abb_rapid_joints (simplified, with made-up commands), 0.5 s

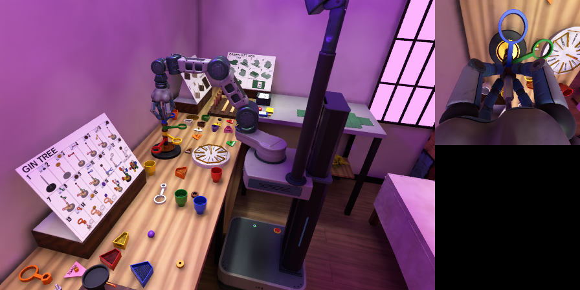R joints 31 -36 28 73 0 80 -135, 642 -50 222, 0 0 -100, -77 64 0, 28, tips 0 -23 156, 24 0 157, 0 25 157, -23 0 157. Torso joints 592. Base. Camera 90 1104 802, 18 -84 -51, -97 -24 4
MoveAbsJ [31.0,-35.5,27.5,72.8,-0.2,79.8,-135.4], v10, fine, tool0;
g_MoveTo 28.3;
Set_thumb [0.0,-22.7,156.2];
Set_index [24.3,0.0,156.7];
Set_middle [0.0,24.5,156.8];
Set_ring [-23.0,0.0,156.8];
Set_torso [592.1];
Set_base [0.0,0.0,0.0];

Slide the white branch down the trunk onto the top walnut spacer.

MoveAbsJ [31.0,-35.5,27.6,72.7,-0.1,79.8,-135.5], v10, fine, tool0;
g_MoveTo 50.5;
Set_thumb [0.0,-34.4,156.6];
Set_index [34.9,0.0,156.8];
Set_middle [0.0,35.1,156.9];
Set_ring [-34.5,0.0,156.8];
Set_base [0.1,0.0,0.0];
